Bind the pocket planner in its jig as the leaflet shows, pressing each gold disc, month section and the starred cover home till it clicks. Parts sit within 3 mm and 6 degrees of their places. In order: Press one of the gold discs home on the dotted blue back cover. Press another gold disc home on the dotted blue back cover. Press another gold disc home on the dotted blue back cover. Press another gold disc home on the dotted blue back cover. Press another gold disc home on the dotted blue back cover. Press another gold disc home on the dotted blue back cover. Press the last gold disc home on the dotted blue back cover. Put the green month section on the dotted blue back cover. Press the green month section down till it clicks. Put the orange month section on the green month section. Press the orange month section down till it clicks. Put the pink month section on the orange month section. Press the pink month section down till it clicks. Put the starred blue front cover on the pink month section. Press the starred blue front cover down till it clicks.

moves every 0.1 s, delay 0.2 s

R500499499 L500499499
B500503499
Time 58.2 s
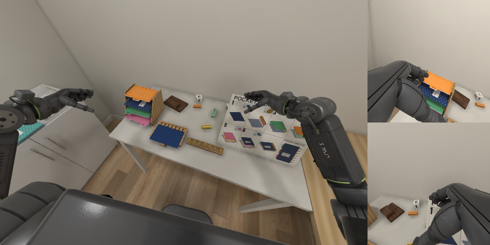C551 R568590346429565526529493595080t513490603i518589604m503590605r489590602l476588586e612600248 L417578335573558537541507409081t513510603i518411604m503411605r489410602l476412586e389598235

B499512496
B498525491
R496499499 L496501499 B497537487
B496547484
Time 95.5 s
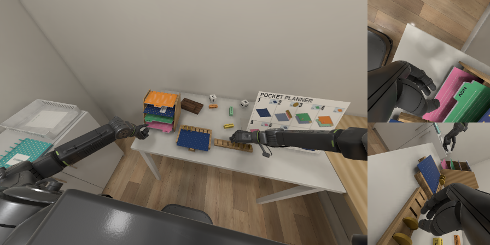C551 R574655337495593536402488516008t513529605i520550606m505550606r492534555l482533550e612560274 L449645354549536579519407530014t513474604i520447605m505447605r491466555l482467550e389593268

hold
R499504500t500498500i500501500m500502500
R499509500
R500513499
R500513499
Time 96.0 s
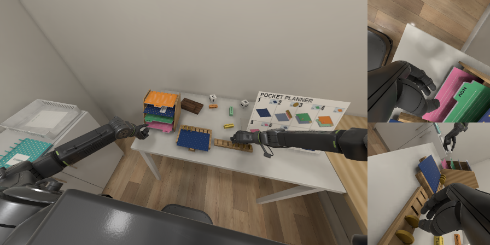C551 R575655337495593536402488517008t513529605i520550606m505550606r492534555l482533550e613560274 L449645353549536579519407530014t513474604i520447605m505447605r491466555l482467550e389593268

R500509499
hold
hold
hold
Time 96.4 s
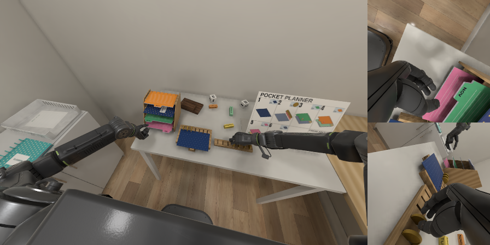C551 R575660337495593536402488516011t513527605i520551606m505552606r492534555l482533550e612563275 L449645353549536579519407530014t513474604i520447605m505447605r491466555l482467550e389593268

hold
Rt500506500i500494500m500494500
R501499499
Rt500506500i500493500m500494500
Rt500504500i500494499m500494499
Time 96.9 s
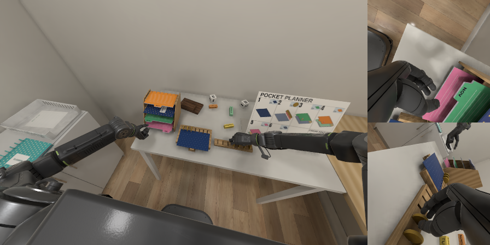C551 R575660337495593536402488517007t513530605i520549606m505549606r492534555l482533550e612563275 L449645353549536579519407530014t513474604i520447605m505447605r491466555l482467550e389593268

Rt501507498i499496498m500497498
Rt501513495i498494497m500495497r500500498l500500498
Rt502519492i497493497m499494496
R500498499i498492496r500500497l501500498
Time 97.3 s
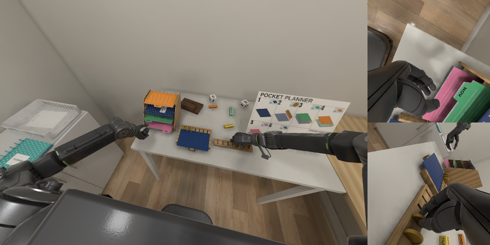C551 R575660337495593536402488517001t513531605i521545606m505546606r492534555l482533550e612563275 L449645353549536579519407530014t513474604i520447605m505447605r491466555l482467550e389593268

R499491499i498490496m499492496l501500498
R497482500m500491496r500500498
R487476505r500500498l500500498
R474475510
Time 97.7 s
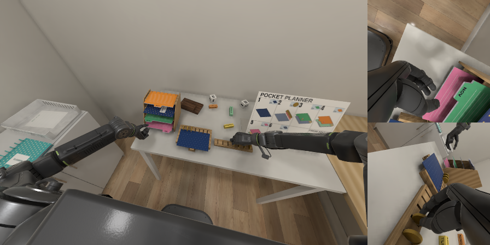C551 R575659337495593536402488517000t512533604i521545605m504546605r492534552l483533547e612563274 L449645353549536579519407530014t513474604i520447605m505447605r491466555l482467550e389593268

R456482518r500500498l500500498
R443490525
R434498528r499500498l500501498
R431501530
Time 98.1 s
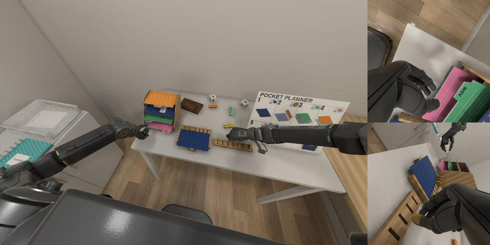C551 R566652341495593536402488517000t512533605i521545605m506546606r492534550l482533545e610558277 L449645354549536579519407530014t513474604i520447605m505447605r491466555l482467550e389593268

R429502530
R429502529r500501499l500501499
R431502528
R435502527
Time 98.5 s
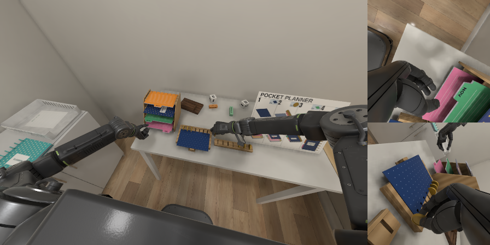C551 R545652350495593535402489516000t512533605i521545605m506546606r491534548l482534544e598559287 L449645353549536579519407530014t513474604i520447605m505447605r491466555l482467550e389593268

R445501523
R457501518t503518493r500501499
R474500510
R487500505
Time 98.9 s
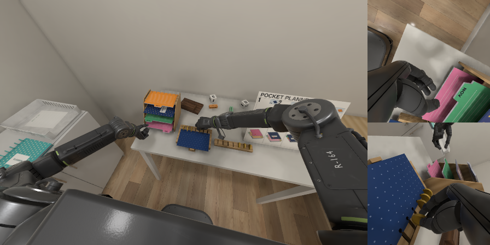C551 R525653359495593535402489516000t512533605i521545605m506546606r492535548l482535543e581563296 L449645353549536579519407530014t513474604i520447605m505447605r491466555l482467550e389593267

R496499501
hold
R501499499501500500500
hold
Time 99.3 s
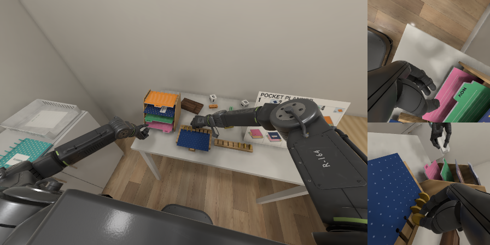C551 R520653361495593536402488517000t513533605i521545605m506546606r492535547l482535543e574564297 L449645353549536579519407530014t513474604i520447605m505447605r491466555l482467550e389593267

hold
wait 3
R501500498
hold
hold
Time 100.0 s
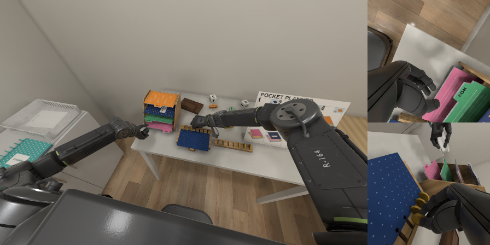C551 R520653361495593536402488516000t513533605i521545605m506546606r492535547l482535543e575564297 L449645353549536579519407530014t513474604i520447605m505447605r491466555l482467550e389593267

R501503499500505501500
R502506499500510501500
R502509498500510501500
R502509499
R501509499t504518493r500501500
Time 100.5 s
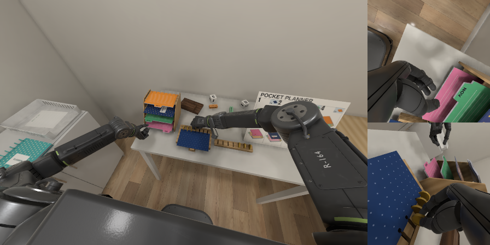C551 R521655361497593536403488522000t513533605i521545605m506546606r492535547l482535543e576565297 L449645353549536579519407530014t513474604i520447605m505447605r491466555l482467550e389593267

R500509499
R500508499
R500507498
hold
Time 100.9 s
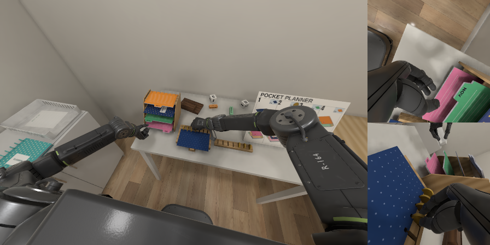C551 R521658361498593537404488526000t513533605i521545605m506546606r492536547l482535543e576569296 L449645353549536579519407530014t513474604i520447605m505447605r491466555l482467550e389593267

hold
R501499499
R501497499
hold
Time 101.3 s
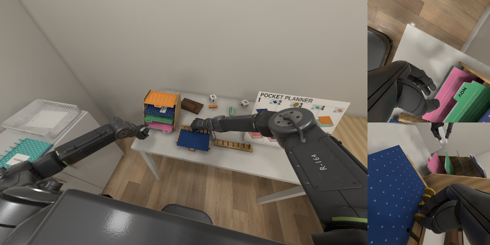C551 R521659361498593537404488526000t513533605i521545605m506546606r492536547l482535543e576570296 L449645354549536579519407530014t513474604i520447605m505447605r491466555l482467550e389593268

R501497499
hold
hold
hold
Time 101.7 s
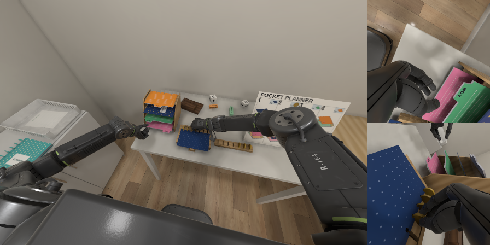C551 R521658361498593537404488526000t513533605i521545606m506546606r492536547l482535543e576569296 L449645353549536579519407530014t513474604i520447605m505447605r491466555l482467550e389593267

hold
R501500498t502509497i498495498m499495498
R501501498t500501500i500499500m500499500
Rt500499500i500501500m500501500
Rt500498500i500502500m500502500
R501500499i500502499m500502499
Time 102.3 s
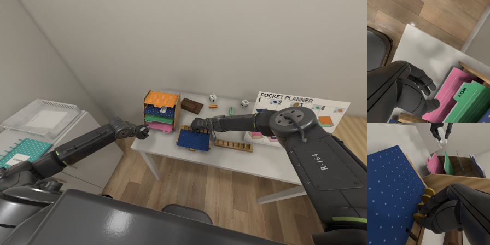C551 R521658361498593537404488526001t513532605i521545606m505546606r492536547l482535543e576569296 L449645353549536579519407530014t513474604i520447605m505447605r491466555l482467550e389593267

R501499499t500497500i500503500m500503500
R501492499i500503500m500503500
R503484498m500502500r500499501l500499501
R516481492t500500499i499501500r500500503l501498502
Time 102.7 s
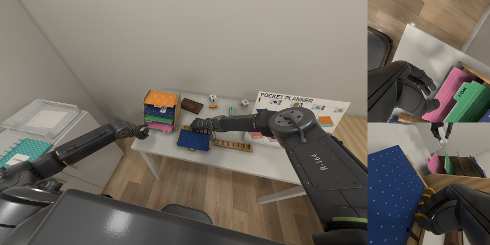C551 R521659361498593537404488526006t513530605i521548605m505549606r492536547l482535543e576570296 L449645353549536579519407530014t513474604i520447605m505447605r491466555l482467550e389593267

R530482486500499500500r500499504l500499504
R547489479500498500500m500499500r500497504l500499503
R557495475500497500500r500498503
R563500472499497500500r500499503l500500501
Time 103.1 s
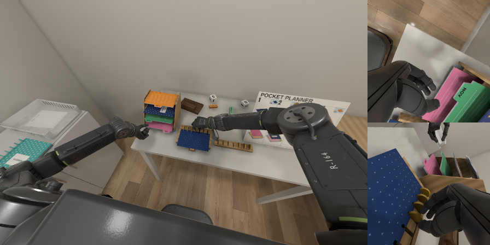C551 R524654359498593537404488526009t513529604i521550606m505551606r492536550l482533545e581565295 L449645353549536579519407530014t513474604i520447605m505447605r491466555l482467550e390593267

R565502471499497500500r500500502l500500501
R566503471499497500500r500500502l500500501
R567503471499497500500r500500502l500500501
R567503471499497500500l500500501
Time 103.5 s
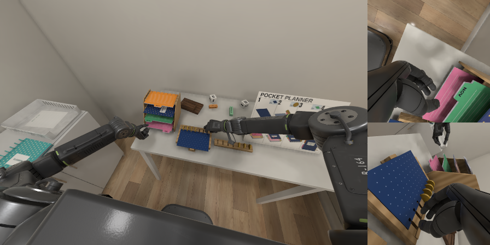C551 R542653352497593537403488523009t513529604i520550606m505550606r492533553l482533547e595562288 L449645353549536579519407530014t513474604i520447605m505447605r491466555l482467550e389593268

R566503471499497500500l501500502
R562503473499497500500
R557503475
R549503478499498500500l500500501
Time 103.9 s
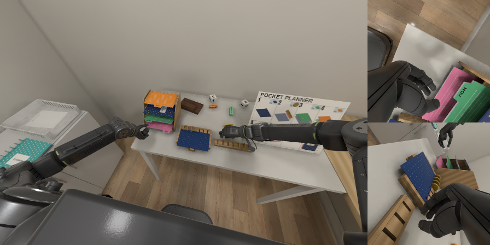C551 R563654343496593536403488520008t513529604i520550606m505550606r492533555l482533548e608560279 L449645353549536579519407530014t513474604i520447605m505447605r491466555l482467550e389593268

R539502482
R525501488
hold
R505500497
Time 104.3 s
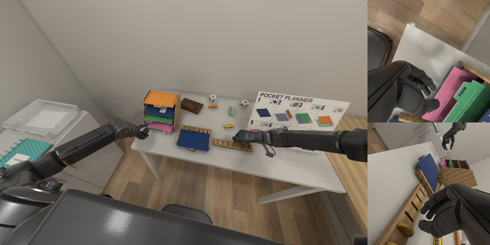C551 R579655337495593536402488517008t513529604i520550606m505550606r492533555l482533550e614560272 L449645354549536579519407530014t513474604i520447605m505447605r491466555l482467550e389593268

hold
hold
hold
hold
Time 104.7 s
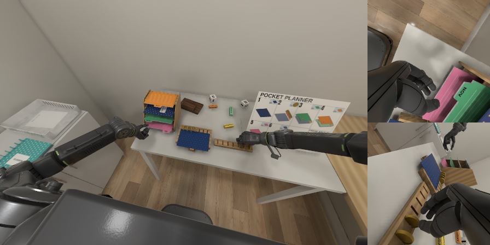C551 R583655335495593535402488517008t513529604i520550606m505550606r492533555l482533550e615560271 L449645354549536579519407530014t513474604i520447605m505447605r491466555l482467550e389593268

R499499499
R499499500
R498499500e496497505
R499499500e496497505
R499499499500499500500e497499504
hold
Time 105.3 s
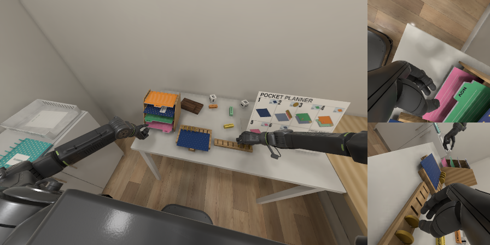C551 R582655335495593535402488517008t513529604i520550606m505550606r492533555l482533550e615559271 L449645354549536579519407530014t513474604i520447605m505447605r491466555l482467550e389593268

hold
hold
R501505499t500498501i500501500m500502500
R500510499
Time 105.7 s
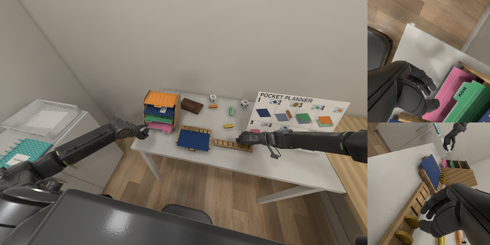C551 R582655335494594535402488516008t513529604i520550606m505550606r492533555l482533550e614559272 L449645353549536579519407530014t513474604i520447605m505447605r491466555l482467550e389593268

R500513499500500499500
R500513499
R500509499
hold
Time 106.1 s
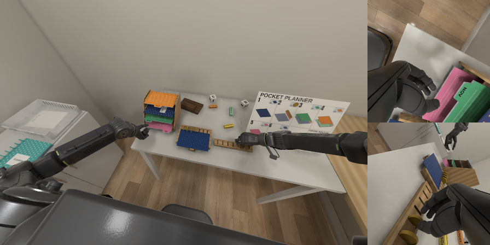C551 R582658335494594535402488516012t513527605i520551606m505552606r492533555l482533550e614561272 L449645353549536579519407530014t513474604i520447605m505447605r491466555l482467550e389593268

hold
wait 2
Rt500507500i500494500m500494500
hold
Rt500507499i499493499m500494499
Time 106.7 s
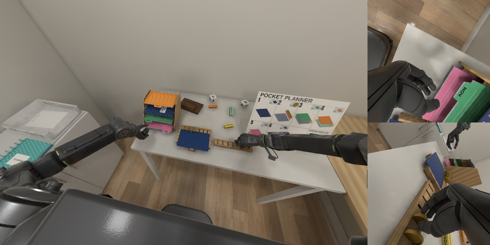C551 R582660335495594535402489517012t513527605i520551606m505552606r492533555l482533550e613563273 L449645353549536579519407530014t513474604i520447605m505447605r491466555l482467550e389593268

Rt500505499i499495499m500496499
Rt501508497i499496498m500496498r500500499l500500499
Rt501514495i498494498m499494497r500500498l500500498
Rt502519493i498492497m499493496r500500497
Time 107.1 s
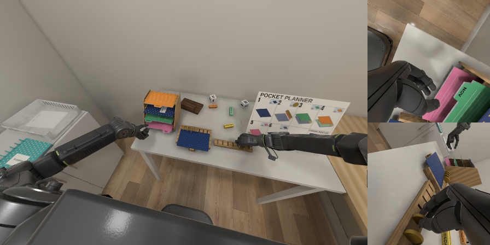C551 R582660335495594535402489517002t513531605i520546606m506547606r492533555l482533550e613563273 L449645353549536579519407530014t513474604i520447605m505447605r491466555l482467550e389593268

R501498499t502518493i498492497l501500498
R500492499i498491496m499492496r500500498l501501498
R499485500r500500498
R492477503r500500498l500500498
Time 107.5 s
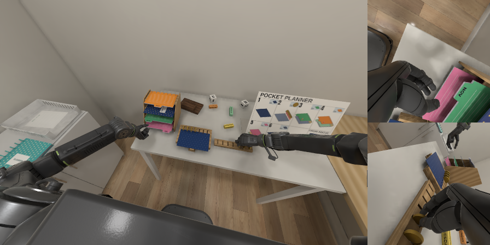C551 R582660335495594535402489517000t512533605i520546606m505546605r492533553l482533548e613563273 L449645353549536579519407530014t513474604i520447605m505447605r491466555l482467550e389593268

R483474507
R467479513r500500498l500500498
R453489520
R443497524500500501500
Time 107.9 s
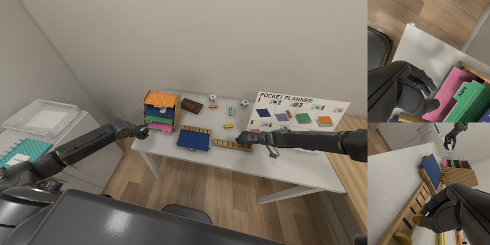C551 R581655336495594535402489517000t512533605i520546605m504546605r492533551l482534546e614558273 L449645353549536579519407530014t513474604i520447605m505447605r491466555l482467550e389593268

R438501526r500501498l500501498
R437502526
R437501526
R438502526
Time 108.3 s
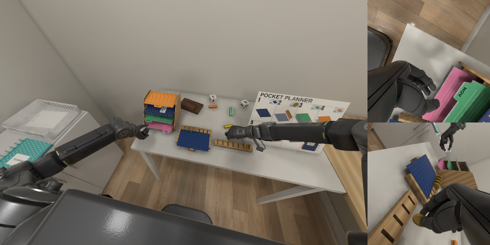C551 R565652343495594535402489517000t512533605i520546605m504546605r492534549l482534544e607558280 L449645353549536579519407530014t513474604i520447605m505447605r491466555l482467550e389593268

R438501526t502517493r499501499
R441502524
R446501522
R455501519
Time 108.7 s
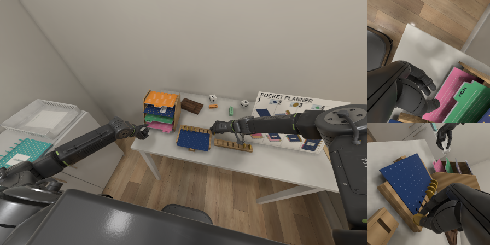C551 R545653352495594534402488517000t512533605i520546605m504546605r492534548l482535543e594560289 L449645353549536579519407530014t513474604i520447605m505447605r491466555l482467550e389593268

R464501514
R478500509
R489499504
R497499501
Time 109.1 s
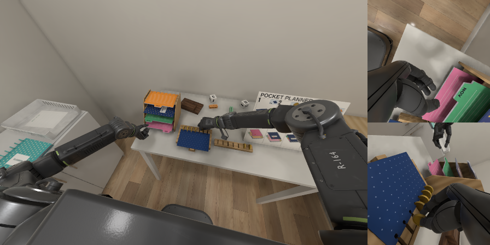C551 R531654358495594534402489517000t512533605i520546605m504546605r491535547l482535543e582563295 L449645353549536579519407530014t513474604i520447605m505447605r491466555l482467550e389593267

hold
hold
hold
hold
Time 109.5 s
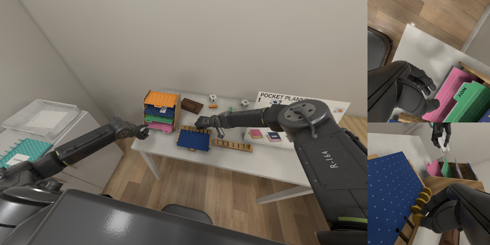C551 R527654360495594535402488517000t512533605i520546605m504546605r491535547l482535543e579564296 L449645353549536579519407530014t513474604i520447605m505447605r491466555l482467550e389593267

hold
hold
R502499498
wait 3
R500503498500503499500
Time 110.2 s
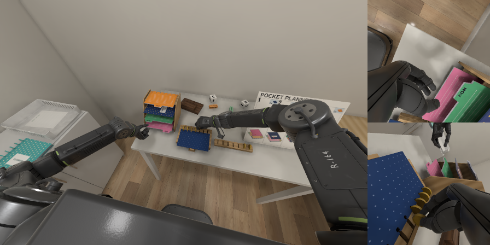C551 R527654360495594535402488517000t512533605i520546605m504546605r491535547l482535543e579564296 L449645353549536579519407530014t513474604i520447605m505447605r491466555l482467550e389593267

R500507498500505499500
R500510497
R501510498
R501510498
R500509499
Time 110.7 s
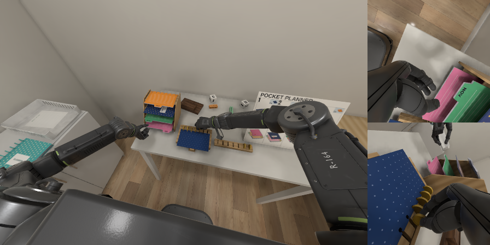C551 R527655360497594535403489520000t512533605i520546605m504546605r491535547l482535543e579565296 L449645353549536579519407530014t513474604i520447605m505447605r491466555l482467550e389593267

R500508499
R500506499
R501504499
R501502499
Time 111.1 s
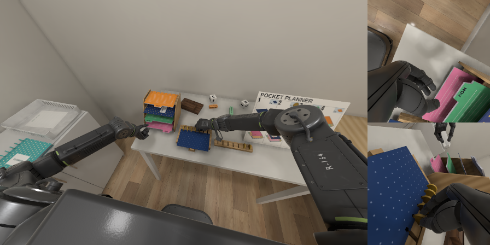C551 R527659359497594535403489521000t512533605i520546605m504546605r491535547l482535543e578568296 L449645353549536579519407530014t513474604i520447605m505447605r491466555l482467550e389593267

R501499499
R501497499
hold
R501497499
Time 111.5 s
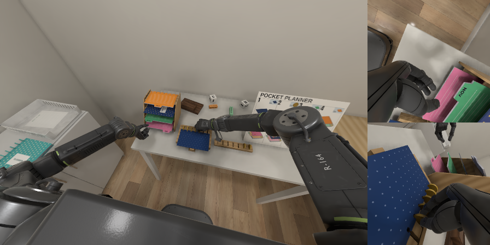C551 R527659360497594535403489521000t512533604i520545605m504546605r491535547l482535543e578568296 L449645354549536579519407530014t513474604i520447605m505447605r491466555l482467550e389593268

hold
hold
hold
hold
